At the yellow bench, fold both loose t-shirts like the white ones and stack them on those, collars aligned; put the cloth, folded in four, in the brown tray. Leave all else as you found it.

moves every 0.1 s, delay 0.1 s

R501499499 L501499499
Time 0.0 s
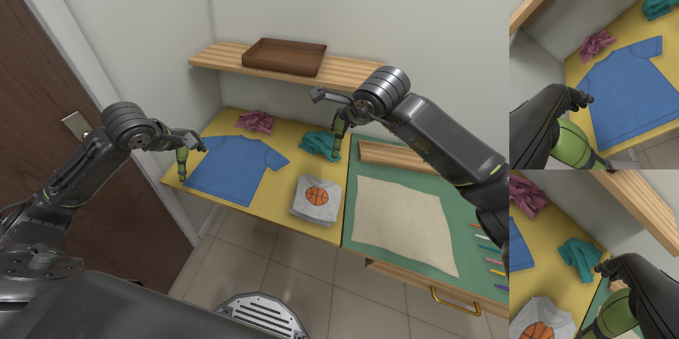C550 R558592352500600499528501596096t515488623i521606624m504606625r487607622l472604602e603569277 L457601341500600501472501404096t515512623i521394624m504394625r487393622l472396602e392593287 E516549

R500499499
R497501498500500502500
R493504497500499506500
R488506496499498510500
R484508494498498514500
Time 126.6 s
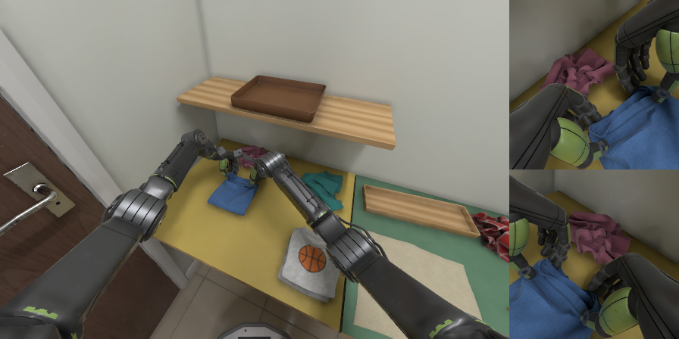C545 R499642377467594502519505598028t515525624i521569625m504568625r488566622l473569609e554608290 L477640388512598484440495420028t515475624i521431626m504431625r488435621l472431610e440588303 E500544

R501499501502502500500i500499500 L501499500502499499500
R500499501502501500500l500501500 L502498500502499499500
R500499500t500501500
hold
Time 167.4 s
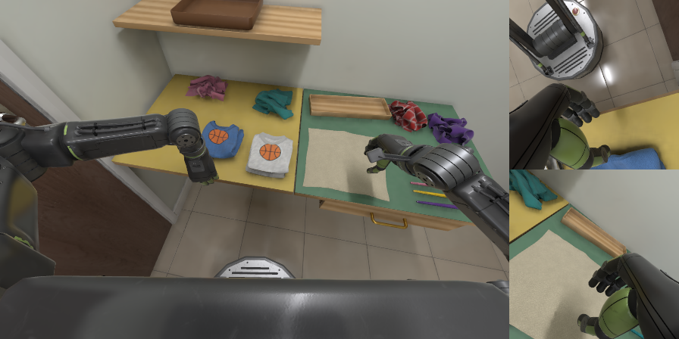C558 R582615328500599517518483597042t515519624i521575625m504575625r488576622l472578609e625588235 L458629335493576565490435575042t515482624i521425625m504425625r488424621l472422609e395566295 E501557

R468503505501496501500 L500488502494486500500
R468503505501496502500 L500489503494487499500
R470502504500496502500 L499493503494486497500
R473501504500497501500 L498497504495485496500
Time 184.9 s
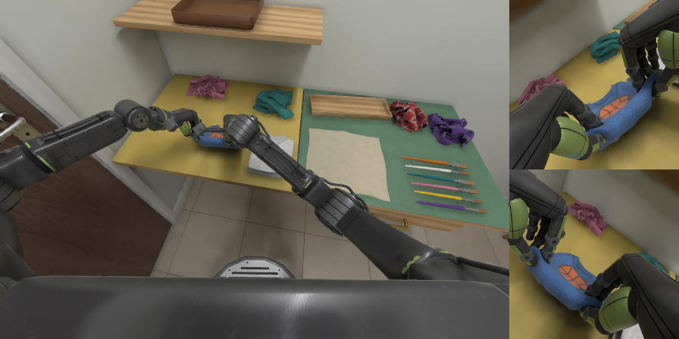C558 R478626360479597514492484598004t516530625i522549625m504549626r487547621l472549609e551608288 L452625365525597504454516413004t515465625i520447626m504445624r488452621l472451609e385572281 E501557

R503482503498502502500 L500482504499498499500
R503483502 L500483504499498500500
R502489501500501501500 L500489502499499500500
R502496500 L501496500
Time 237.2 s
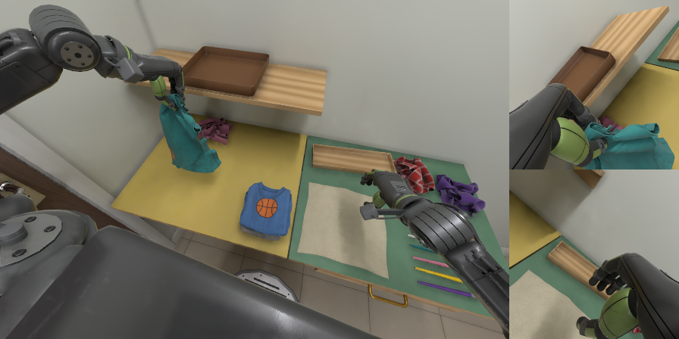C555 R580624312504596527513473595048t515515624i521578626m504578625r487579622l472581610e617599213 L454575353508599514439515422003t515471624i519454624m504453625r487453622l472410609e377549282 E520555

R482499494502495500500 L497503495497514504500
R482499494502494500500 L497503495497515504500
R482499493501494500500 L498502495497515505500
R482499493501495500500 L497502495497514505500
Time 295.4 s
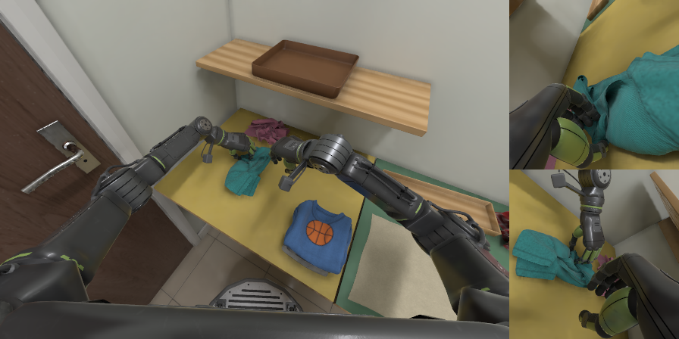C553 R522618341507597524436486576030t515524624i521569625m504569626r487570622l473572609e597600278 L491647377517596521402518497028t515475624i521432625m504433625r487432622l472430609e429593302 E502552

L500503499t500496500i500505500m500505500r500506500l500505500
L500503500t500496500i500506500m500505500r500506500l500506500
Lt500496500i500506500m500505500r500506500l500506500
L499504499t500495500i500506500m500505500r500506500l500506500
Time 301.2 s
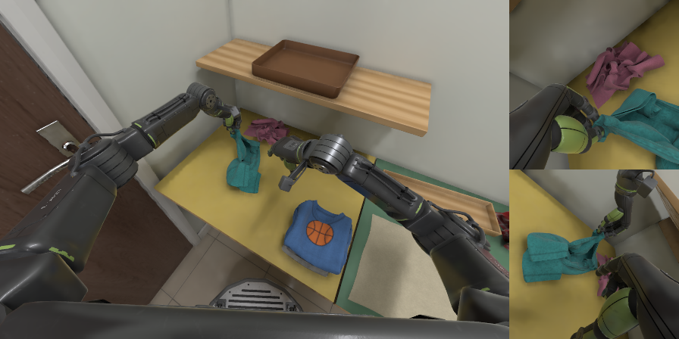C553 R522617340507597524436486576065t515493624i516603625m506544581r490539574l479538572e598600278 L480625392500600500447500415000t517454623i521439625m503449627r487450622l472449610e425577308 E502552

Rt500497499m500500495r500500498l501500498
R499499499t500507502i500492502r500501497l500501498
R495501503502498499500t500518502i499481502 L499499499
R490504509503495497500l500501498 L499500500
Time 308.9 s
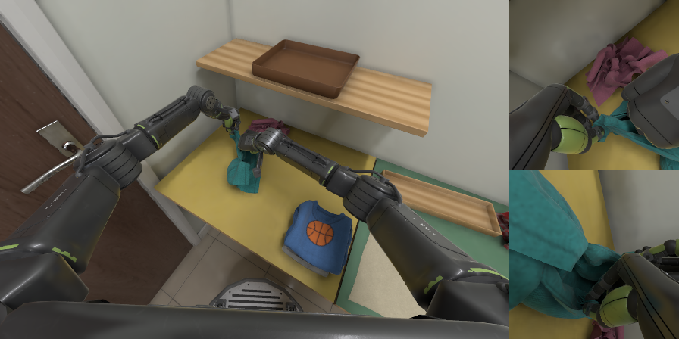C553 R500645383525582552408503539000t514536625i517550625m506543565r490540558l479540553e564594297 L479628393500600500447500415000t517454623i521439625m503449627r487450622l472449610e427578308 E502552

Rm500501498
Rm500501499r500501499l500501499
Rm500501499
Rr500502499
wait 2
R503494495499503501500
R504490492498506502500
R504489492497508503500
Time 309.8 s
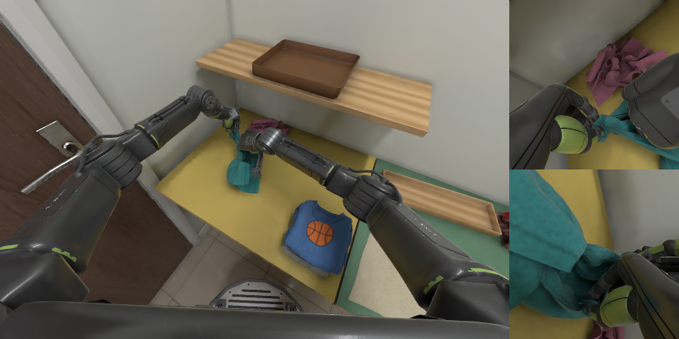C553 R500644382525583551409503541000t514536625i517550625m506545563r490543556l478542551e564594297 L479629393500600500447500415000t517454623i521439625m503449627r487450622l472449610e427578308 E502552

R504489492497508503500
R504489492497508503500
R504489492497508503500
R505488492497508503500
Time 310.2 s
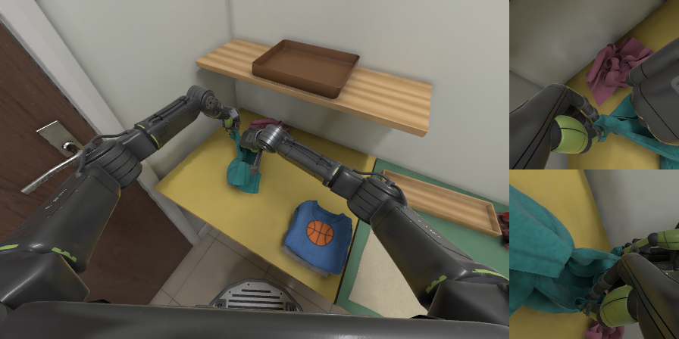C553 R502640379527586544414501551000t514536625i517550625m506545563r490543556l478542551e566595296 L479628393500600500447500415000t517454623i521439625m503449627r487450622l472449610e427578308 E502552

R505489493498508502500
R503493495499505501500
hold
hold
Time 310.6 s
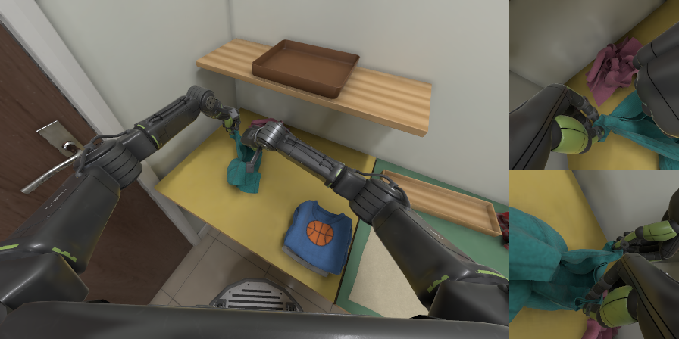C553 R503636376528588538420500560000t514536625i517550625m506545563r490543556l478542551e568596296 L479628393500600500447500415000t517454623i521439625m503449627r487450622l472449610e427578308 E502552

hold
R504493496500499503500 L500495497500498500500
R508487492499499506500 L499492495500497500500
R509486490499499507500 L499490495500497500500e494494500
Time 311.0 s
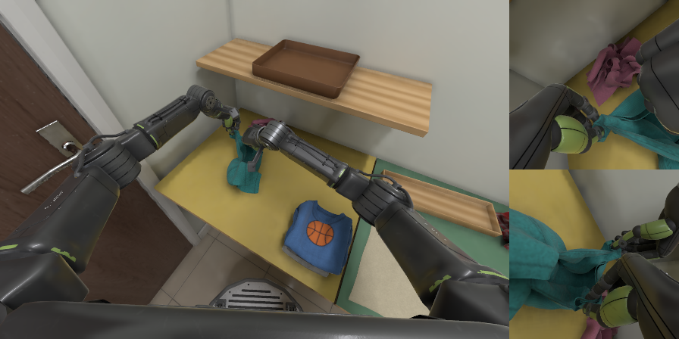C553 R505634375525589538420498559000t514536625i517550625m506545563r490543556l478542551e569596295 L479628393500600500449500414000t517454623i521439625m503449627r487450622l472449610e427578308 E502552

R509487489500500507500 L500491495500497500500
R510486490500500507500 L499491495500497500500
R509486491499499507500 L498491495500497500500
R509486491499499507500e518497495 L498491495500497500500
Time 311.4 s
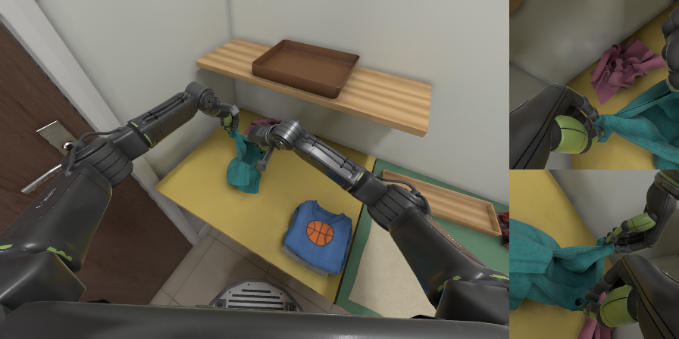C553 R508629371515591538420489559000t514536625i517550625m506545563r490543556l478542551e577597292 L479624391500600500453500412000t517454623i521439625m503449627r487450622l472449610e423576308 E502552

R510487490500499507500 L499491495500497500500
R512485490500500508500 L499489495500496500500
R513484489500500509500 L499488495500495500500
R514484489500499509500 L499488495500495501500
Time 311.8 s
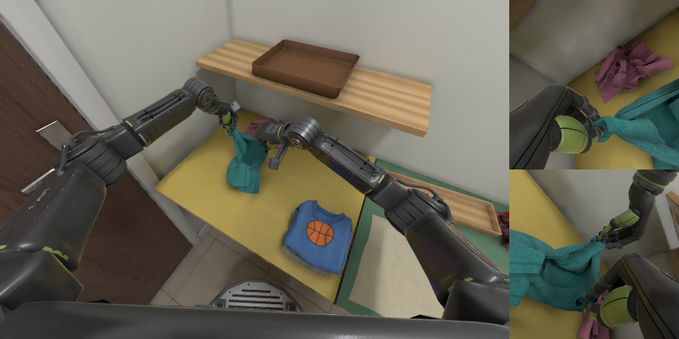C553 R512623367504593537421480558000t514536625i517550625m506545563r490543556l478542551e586596289 L478620389501600500458500409000t518454623i521439625m503449627r487450622l472449610e421575307 E502552

R514484490500499509500 L498487496500495501500
R514485490500499509500 L498487496500495500500
R513486491500500508500 L498489496500495500500
R508490494500500505500 L498493497
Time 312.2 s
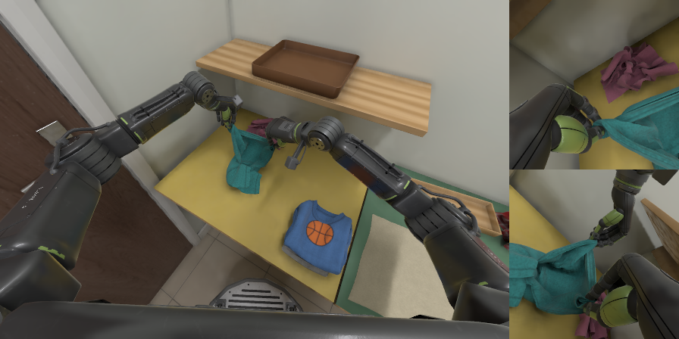C553 R517616363491592538424469557000t514537625i517551626m506545563r490543556l478542551e594596283 L478615388501600500465500407000t518454623i521439625m503450626r487450622l472449610e419573307 E502552

R503496497 L498497499
hold
hold
hold
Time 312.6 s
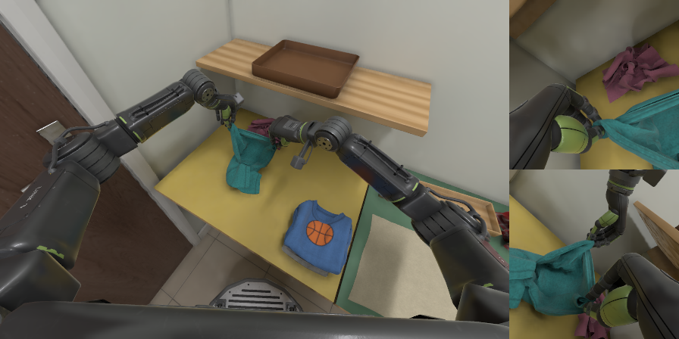C553 R518615362488592538425467557000t513537625i517551626m506545563r490543556l478542551e597596281 L478614387500600500466500406000t518454623i521439625m503450626r487450622l472449610e418572307 E502552

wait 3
B496502500
B488505500
B478510500
L496497496501499500500 B468515500
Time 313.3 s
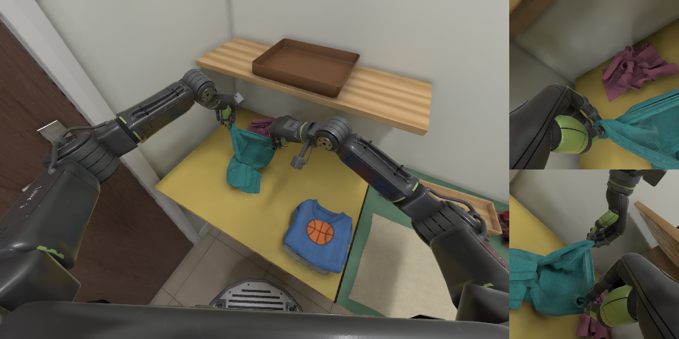C553 R518615361487592537425467557000t513537625i517551626m506545563r490543556l478542551e596596280 L478615387500600499466499406000t518454623i521439625m503450626r487450622l472449610e418572306 E502552

B458519500
B451522500
B446524500
B443526500
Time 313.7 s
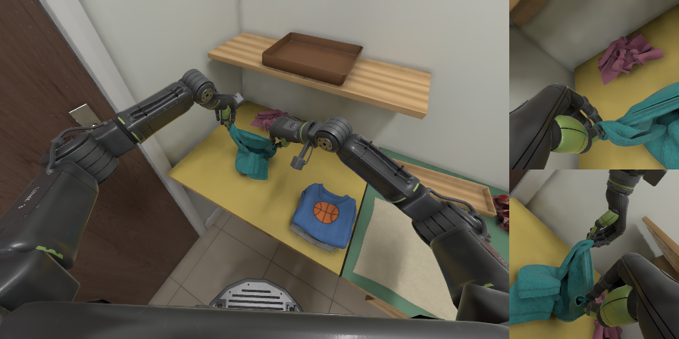C553 R518615361488592537425467557000t513537625i517551626m506545563r490543556l478542551e597596281 L478614386501600500467500406000t518454623i521439625m503450626r487450622l472449610e417572306 E502552

B442526500
B442526500
B444525500
B449523500
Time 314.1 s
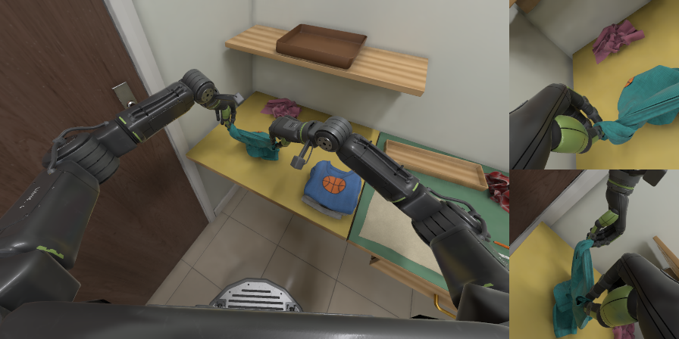C553 R518615362488592537425467557000t513537625i517551626m506545563r490543556l478542551e597596281 L478614387501600500467500406000t518454623i521439625m503450626r487450622l472449610e418572307 E502552

B456520500
B463517500
B472512500
B482508500
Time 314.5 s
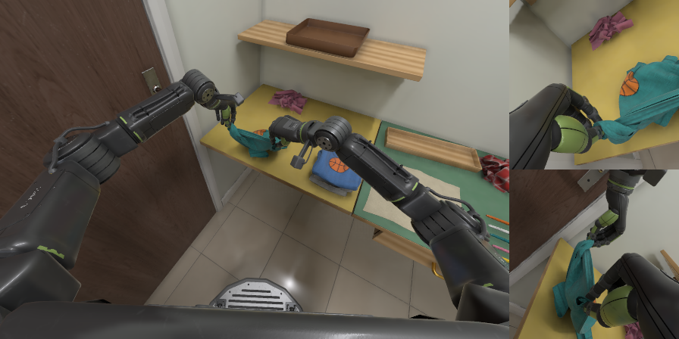C553 R518615362488592538425467557000t513537625i517551626m506545563r490543556l478542551e597596283 L478614388501600500467500406000t518454623i521439625m503450626r487450622l472449610e419573308 E502552

hold
hold
hold
hold
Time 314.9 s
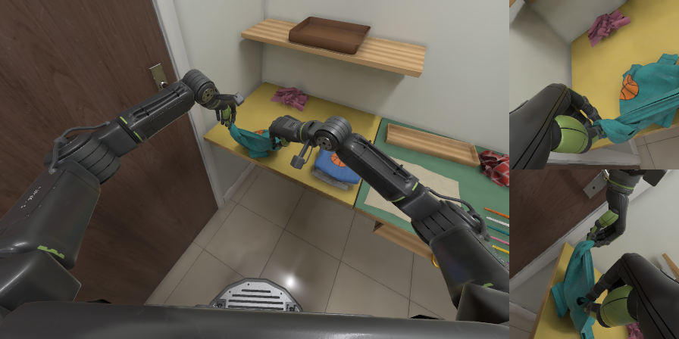C553 R518615362488592538425467557000t513537625i517551626m506545563r490543556l478542551e597596282 L478614388501600500467500406000t518454623i521439625m503450626r487450622l472449610e419573308 E502552

hold
hold
hold
hold
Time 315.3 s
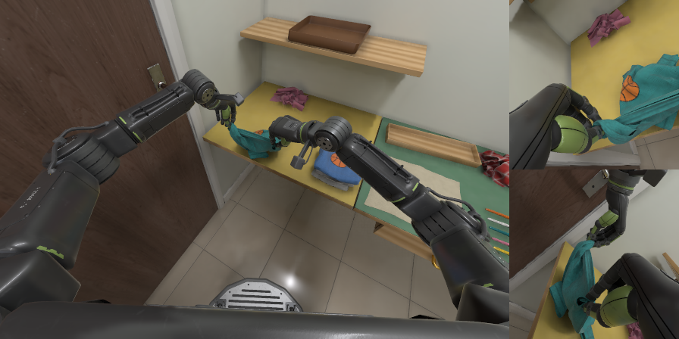C553 R518615362488592538425467557000t513537625i517551626m506545563r490543556l478542551e597596282 L478614387501600500467500406000t518454623i521439625m503450626r487450622l472449610e418573307 E502552

hold
hold
R500486499500500501500 L500486499
R500473500499500502500 L500472500
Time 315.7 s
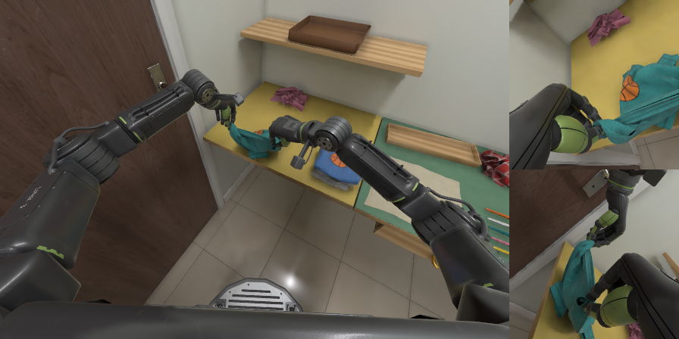C553 R518615362488592537425467557000t513537625i517551626m506545563r490543556l478542551e597596281 L478614387501600500467500406000t518454623i521439625m503450626r487450622l472449610e418573307 E502552

R502467500499500502500 L500467501
R502468500499500502500 L500469501
R501468501499500502500 L500469501
R501469501499500502500 L499469501
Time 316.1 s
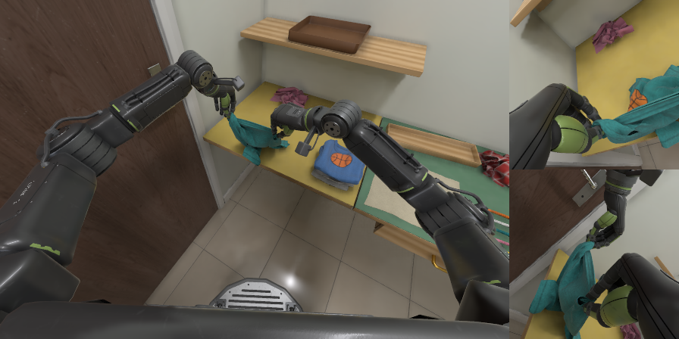C553 R518603362484592536426465557000t513537625i517551626m506545563r490543556l478542551e598591285 L478602388501600500467500406000t518454623i521439625m503450626r487450622l472449610e419567309 E502552

R501469500499500502500 L499468501
R501468500499500502500 L499468501
R500467497499500502500 L498468498502500500500
R498468494500500502500 L496469494503500500500e494485499
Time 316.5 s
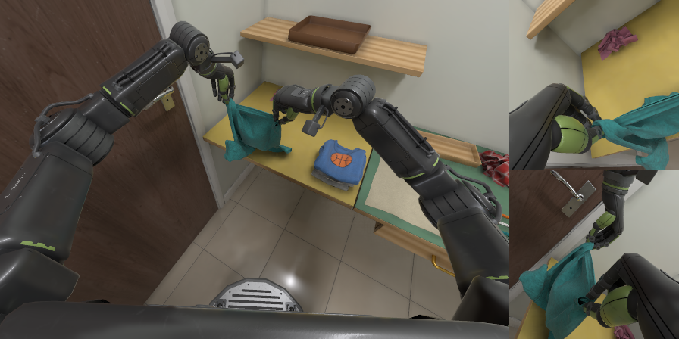C553 R518589363481592535427463557000t513537625i517551626m506545563r490543556l478542551e597586288 L479588388501600500467500406000t518454623i521439625m503451626r487450622l472449610e420561310 E502552

R497468493 L495468493503500499500
R497468493500500501500 L495468493503500499500
R497468492500500502500 L495468493504500499500
R497467493500500502500 L495468494504500499500
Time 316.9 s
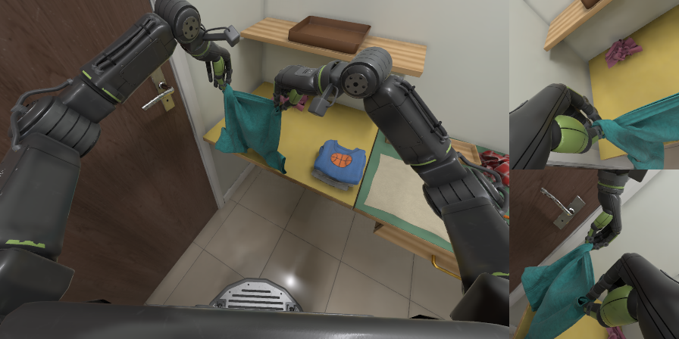C553 R517576360478591535428461557000t513537625i517551626m506545563r490543556l478542551e597580292 L478575386502600504467505406000t518454623i521439625m503451626r487450622l472449610e418555310 E502552

R497467493500500502500 L495468493503500499500
R497468493500500502500 L495468493503500499500
R497468492 L495468493504500499500
R498470493499500501500 L496470494504500499500
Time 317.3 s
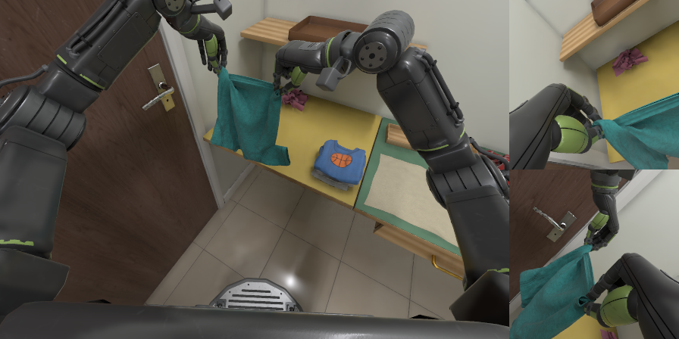C553 R516563358475590535429459557000t513537625i517551626m506545563r490543556l478542551e596574295 L476562383504599510467510406000t518454623i521439625m503450626r487450622l472449610e415550309 E502552

R499480495 L497482496
R500492497500500501500 L498493498
hold
R501499500
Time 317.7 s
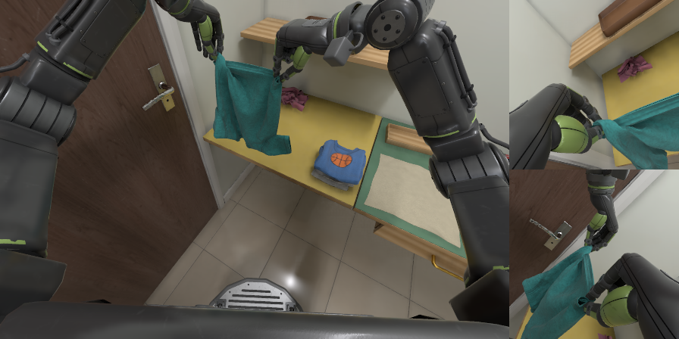C553 R515555356474590534429458557000t513537625i517551626m506545563r490543556l478542551e595569297 L475553381505599513467514407000t518454623i521439625m503450626r487450622l472449610e415547308 E502552

hold
hold
hold
hold
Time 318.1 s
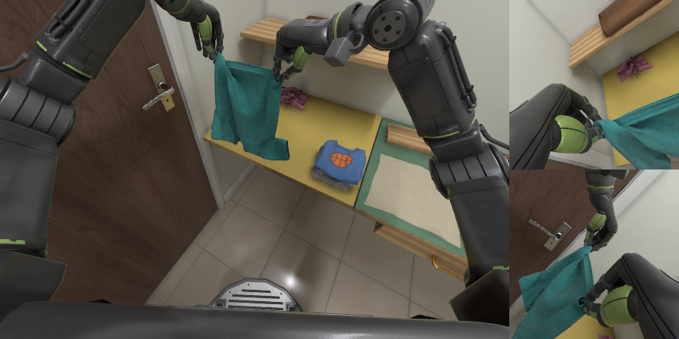C553 R515555356473590534430458557000t513537625i517551626m506545563r490543556l478542551e595570297 L475553381505599513467514407000t518454623i521439625m503450626r487450622l472449610e414547308 E502552

hold
hold
hold
hold
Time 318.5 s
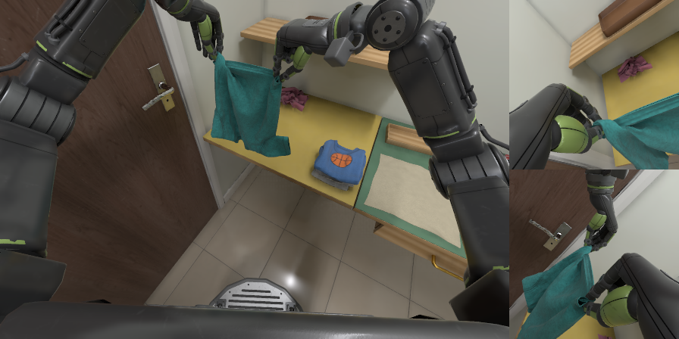C553 R515555356473590534430458557000t513537625i517551626m506545563r490543556l478542551e595570297 L475553381505599513467514407000t518454623i521439625m503450626r487450622l472449610e414547308 E502552

hold
hold
hold
hold
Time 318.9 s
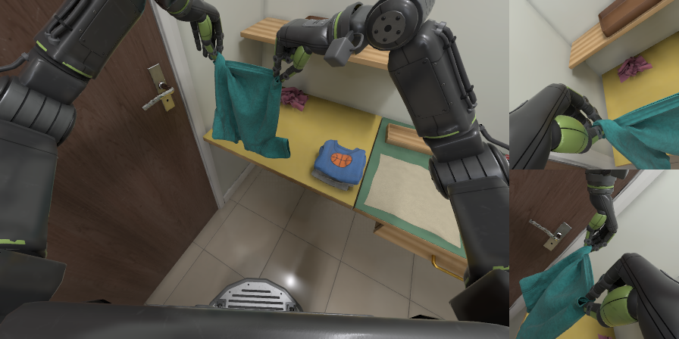C553 R515555356473590534430458557000t513537625i517551626m506545563r490543556l478542551e595570297 L475553381505599513467514407000t518454623i521439625m503450626r487450622l472449610e414547308 E502552

E501490
E504471
E506454
E507454
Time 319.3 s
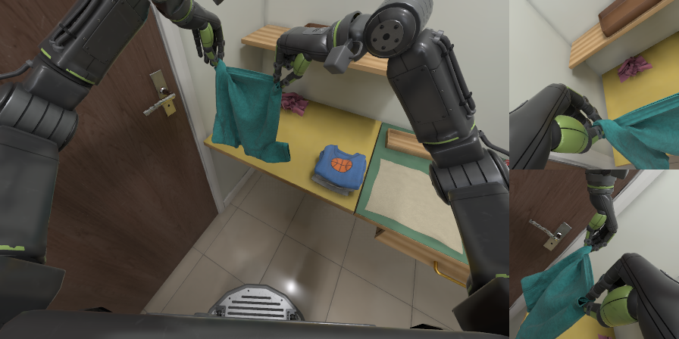C551 R516556356473590534430458557000t513537625i517551626m506545563r490543556l478542551e595570296 L476554381505599513466514407000t518454623i521439625m503450626r487450622l472449610e415548308 E503550

hold
hold
hold
hold
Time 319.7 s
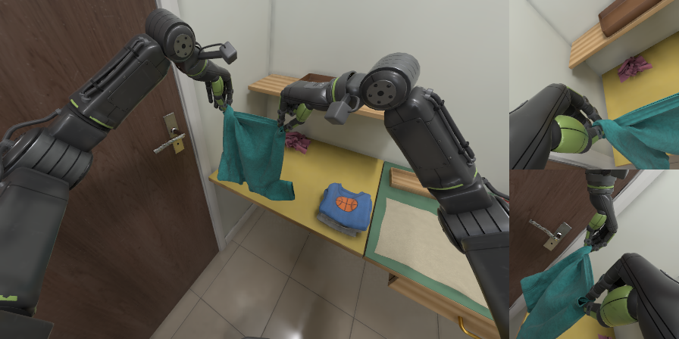C542 R519559354474590535431458559000t513537625i517551626m506545563r490543556l478542551e597574292 L479558380505599513464514408000t518454623i521439625m503450626r487450622l472449610e417551309 E504541

hold
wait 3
R498514495 L497515496499500501500e494505498
R496530492 L496530492498500501500
R496536491 L494536491497500501500
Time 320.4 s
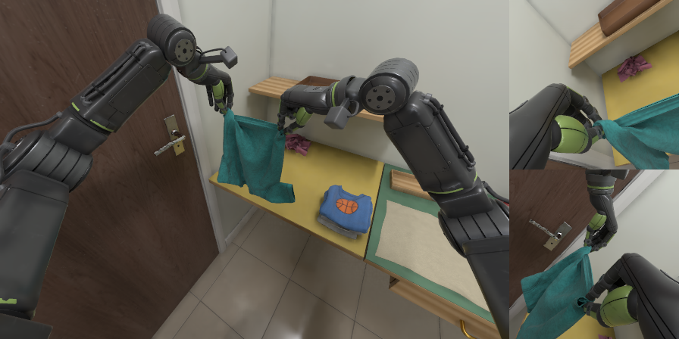C541 R518562353474590535431458559000t513537625i517551626m506545563r490543556l478542551e597576291 L479560379505599512464513408000t518454623i521439625m503451626r487450622l472449610e416552308 E504541

R496535491 L494537491497500501500
R495535491 L495536490497500502500
R496536492 L495536491497500502500
R499538496501500501500 L496537494
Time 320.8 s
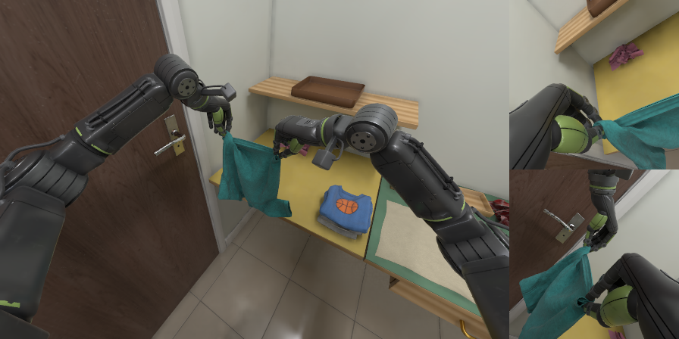C541 R516578349474590535431458559000t513537625i517551626m506545563r490543556l478542551e599586286 L477576375503600508464509407000t518454623i521439625m503451626r487450622l472449610e411561306 E504541

R501539500502499502500 L498539496500500500500
R502539501503499502500 L498539497
R503539502503499502500 L498539497e494516494
R503539502503499503500 L499539498
